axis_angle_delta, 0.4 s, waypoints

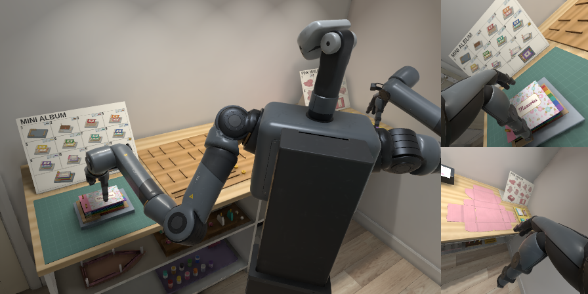R 538 -282 338, 0 0 -100, 100 0 0, 96, tips 17 -13 122, 29 106 123, 6 107 125, -18 107 121. L 72 675 105, -2 5 -100, -70 -71 -2, 96, tips 17 13 122, 29 -106 123, 6 -106 125, -13 -40 67. Base. Camera -700 115 847, 84 15 -52, 21 -97 7

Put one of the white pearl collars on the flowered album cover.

right position: 0.0 0.0 0.0
left position: 0.0 0.0 0.0; gripper: 7.8; thumb: 0.0 0.0 0.1; index: 0.0 0.0 0.0; middle: 0.0 5.5 -2.4; ring: 0.0 0.0 -0.1
base: 0.0 0.0 0.0
